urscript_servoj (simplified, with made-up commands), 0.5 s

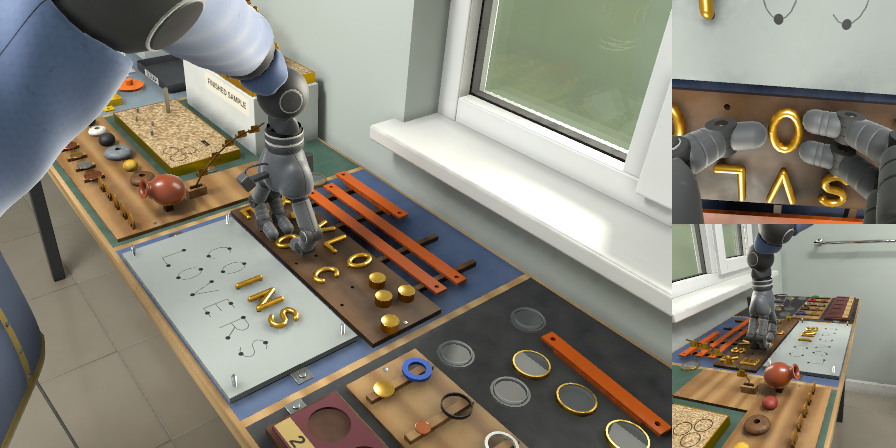R joints 136 -1 -113 107 -54 37 78, 581 212 2, 1 -1 -100, -54 84 -1, 29, tips 0 -27 159, 15 25 160, -15 25 160. Torso joints 337. Base. Camera 596 -680 623, 6 83 -55, 100 -6 2
servoj([2.3754, -0.0222, -1.9689, 1.8655, -0.9403, 0.6388, 1.3566])
rq_move(206)
set_thumb([0.000, -0.027, 0.159])
set_index([0.015, 0.025, 0.160])
set_middle([-0.015, 0.025, 0.160])
set_torso([0.337])
set_base([0.000, 0.000, 0.0000])

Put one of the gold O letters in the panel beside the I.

servoj([2.3713, -0.0230, -1.9696, 1.8675, -0.9393, 0.6317, 1.3584])
rq_move(221)
set_thumb([0.000, -0.022, 0.159])
set_index([0.015, 0.020, 0.161])
set_middle([-0.015, 0.021, 0.161])
set_base([0.000, 0.000, -0.0003])
